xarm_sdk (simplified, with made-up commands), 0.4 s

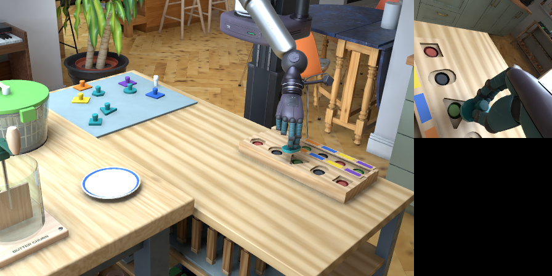R 493 553 96, 7 5 -100, 79 61 9, 9, tips 16 33 124, 24 56 126, 7 58 125, -10 43 56, -22 42 51. Base. Camera 1579 1261 751, -64 -62 -46, -71 70 4
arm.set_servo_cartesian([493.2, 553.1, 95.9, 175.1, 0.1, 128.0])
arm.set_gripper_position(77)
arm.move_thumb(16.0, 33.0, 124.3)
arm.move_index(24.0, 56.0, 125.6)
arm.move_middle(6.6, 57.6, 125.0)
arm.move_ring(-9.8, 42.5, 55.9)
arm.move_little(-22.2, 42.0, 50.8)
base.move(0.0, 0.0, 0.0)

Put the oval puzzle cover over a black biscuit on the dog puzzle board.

arm.set_servo_cartesian([479.9, 644.5, 77.9, 173.8, 0.0, 135.3])
arm.set_gripper_position(0)
arm.move_thumb(17.3, 43.0, 121.7)
arm.move_index(22.6, 50.1, 123.5)
arm.move_middle(6.3, 52.9, 123.1)
arm.move_ring(-9.9, 42.7, 55.8)
arm.move_little(-21.9, 42.0, 50.7)
base.move(0.0, 0.2, 0.0)
